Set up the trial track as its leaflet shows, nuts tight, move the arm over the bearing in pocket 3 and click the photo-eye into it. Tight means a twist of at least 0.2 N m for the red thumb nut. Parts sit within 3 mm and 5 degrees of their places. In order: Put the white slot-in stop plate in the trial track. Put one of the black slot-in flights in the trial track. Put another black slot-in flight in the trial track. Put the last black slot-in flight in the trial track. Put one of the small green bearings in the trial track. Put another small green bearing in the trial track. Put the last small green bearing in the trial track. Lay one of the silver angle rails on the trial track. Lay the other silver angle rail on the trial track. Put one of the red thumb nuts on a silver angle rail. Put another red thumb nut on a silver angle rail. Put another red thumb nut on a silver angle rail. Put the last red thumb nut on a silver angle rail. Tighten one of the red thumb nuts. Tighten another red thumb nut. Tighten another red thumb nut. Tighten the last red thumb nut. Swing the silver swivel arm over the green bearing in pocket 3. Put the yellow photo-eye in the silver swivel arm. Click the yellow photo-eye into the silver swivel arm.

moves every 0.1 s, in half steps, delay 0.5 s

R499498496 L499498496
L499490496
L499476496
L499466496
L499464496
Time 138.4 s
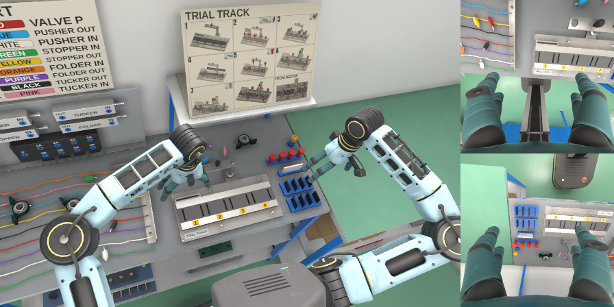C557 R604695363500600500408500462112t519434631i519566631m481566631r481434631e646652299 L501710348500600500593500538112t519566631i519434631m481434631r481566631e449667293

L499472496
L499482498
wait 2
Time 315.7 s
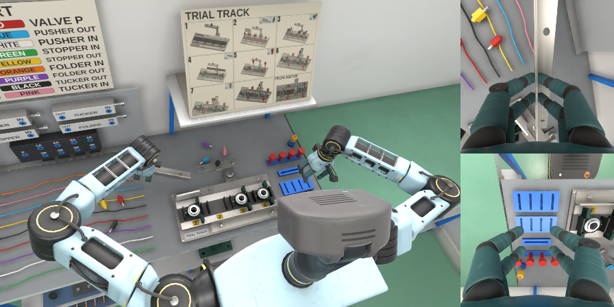C557 R612741383500600500405500468039t518472631i519527631m481528631r481472631e672678337 L469744372492596525519476595000t519505630i519492630m481492630r481505630e438668294

L644500515487460487500
L645500517487460487500
L645498517487458487500
L645498517488458489500
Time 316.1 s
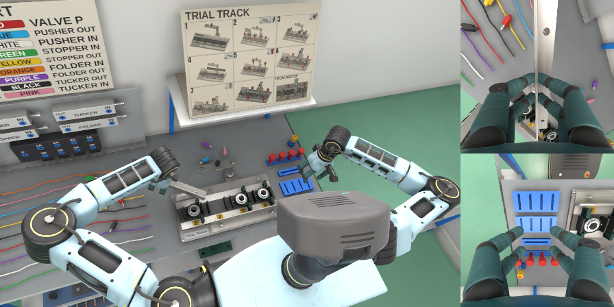C557 R612741383500600500405500468039t518472631i519527631m481528631r481472631e672679337 L487740364493598521524482595000t519505630i519491630m481492630r481505630e441665299

L645500517488458489500
L643502518489458491500
L637512520489460491500
L614538527491468492500
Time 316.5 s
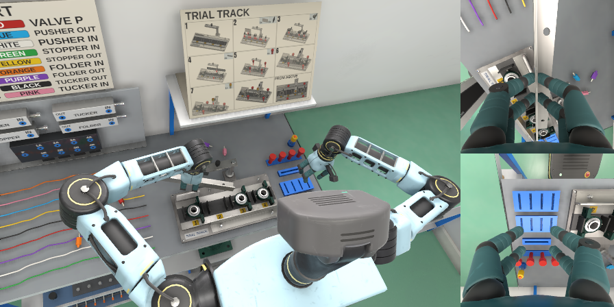C557 R612741383500600500405500468039t518472631i519527631m481528631r481472631e672679337 L510740368496599512501488599000t519505630i519491630m481492630r481505630e454667316

L587566532494478494500
L546578531t500477485i500538470m500537470
L515576527499498498500
L497552516
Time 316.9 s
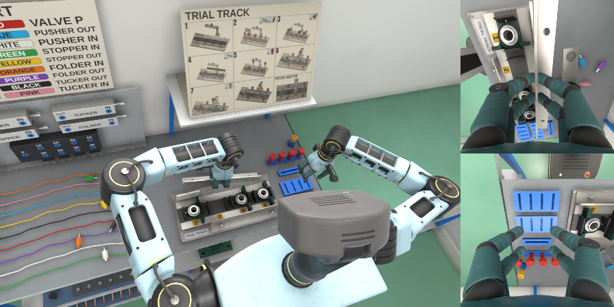C557 R612741383500600500405500468039t518472631i519527631m481528631r481472631e672679337 L536741372499600503475497597000t519505630i519491630m481492630r481505630e471670328

L494528508
hold
L497502499
hold
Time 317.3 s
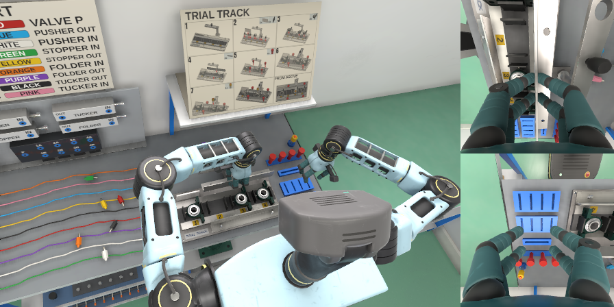C557 R612741383500600500405500468039t518472631i519527631m481528631r481472631e672679337 L545753377500600499468501595000t519505630i519492630m481492630r481505630e484678332

L497498497502500499500
hold
hold
hold
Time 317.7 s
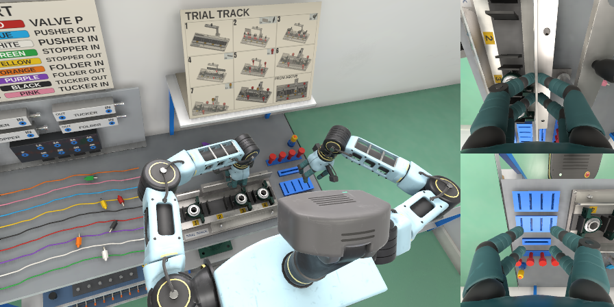C557 R612741383500600500405500468039t518472631i519527631m481528631r481472631e672679337 L544756378500600500469500595000t519505630i519492630m481492630r481505630e485680332

L499510498508502499500
L501520497515502499500
L501528497515502499500e500502500
L501526497
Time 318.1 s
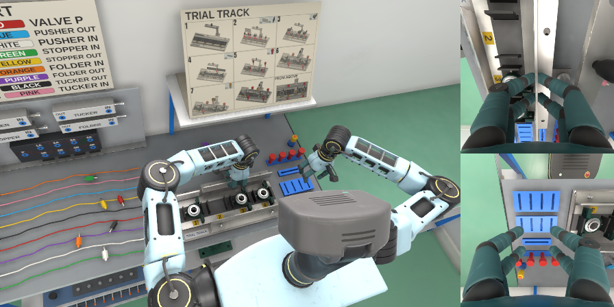C557 R612741383500600500405500468039t518472631i519527631m481528631r481472631e672679337 L544756378500600500469500595000t519505630i519492630m481492630r481505630e485680332

L499524498
L499522496
L499520496t500477486r500465471
L499520496
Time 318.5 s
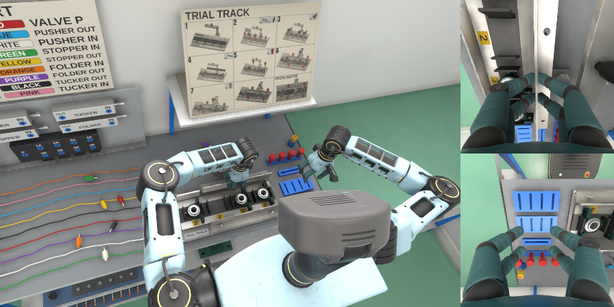C557 R612741383500600500405500468039t518472631i519527631m481528631r481472631e672679337 L544758378500600506470495595000t519505630i519492630m481492630r481505630e484680332

L499518496
L499518498
L499516498
L499516498
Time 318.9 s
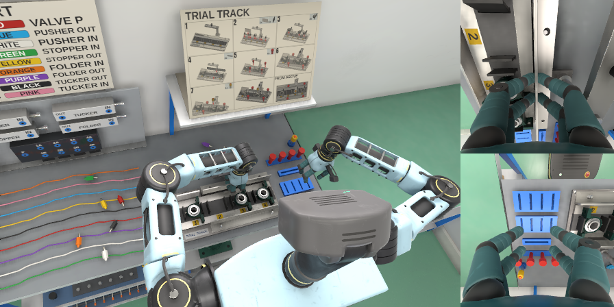C557 R612741383500600500405500468039t518472631i519527631m481528631r481472631e672679337 L544763378500600507470493595000t519505630i519492630m481492630r481505630e485681332

hold
L499506496
hold
hold
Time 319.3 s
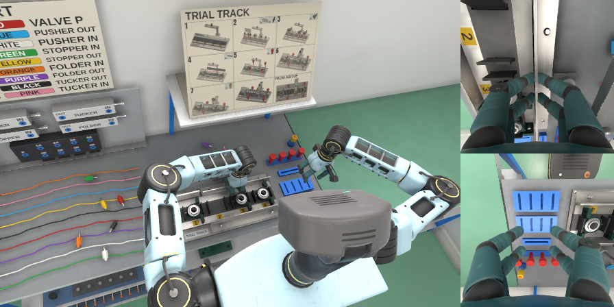C557 R612741383500600500405500468039t518472631i519527631m481528631r481472631e672679337 L544766378501600507470493595000t519505630i519492630m481492630r481505630e486683332

Lt500483491i500531479m500531479r500472481
Lt500494498i500512495m500512495r500490495
Lt500501500i500499500m500499500r500501500
Lt500503500i500497500m500497500r500503500
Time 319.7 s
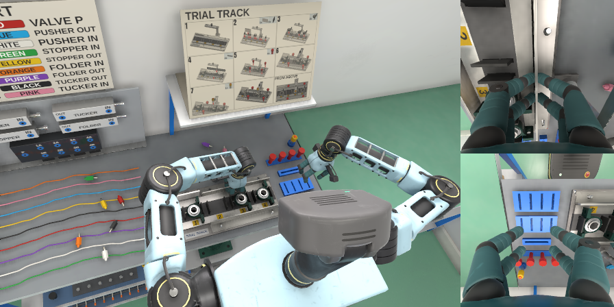C557 R612741383500600500405500468039t518472631i519527631m481528631r481472631e672679337 L544767378501600507470493595000t519505630i519492630m481492630r481505630e486684332

Lt500504500i500496500m500496500r500504500
Lt500503499
Li500499500m500499500
Lt500503500m500499500r500503500
Lt500503501i500499500m500499500
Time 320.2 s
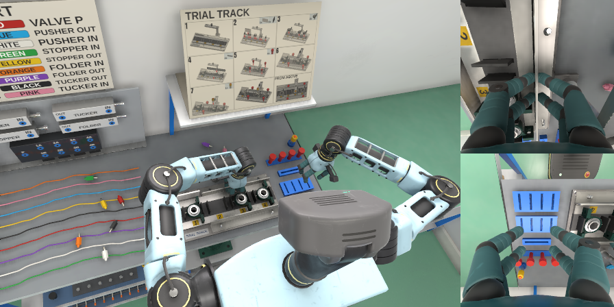C557 R612741383500600500405500468039t518472631i519527631m481528631r481472631e672679337 L544767378501600507470493595003t519508630i519489631m481489631r481509631e486684332

L497498499t500503501
Lm500499500r500502500
hold
L498500501
hold
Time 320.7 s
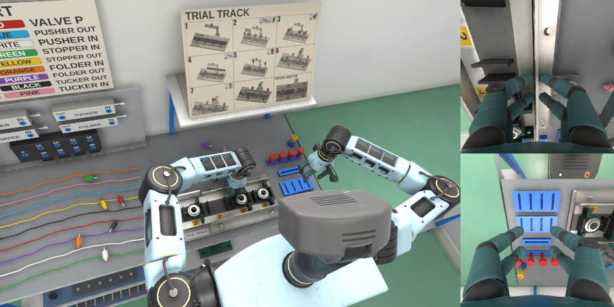C557 R612741383500600500405500468039t518472631i519527631m481528631r481472631e672679337 L544767378501600507470493595009t519512630i519487631m481487631r481512630e486684332

hold
hold
R480510517503500501500t500506500i500495500m500494500r500506500 L497480499
R462522538505500503500t500512500i500489500m500488500r500512500 L495460497
R442534561509500503500t500512500i500489500m500488500 L481434487
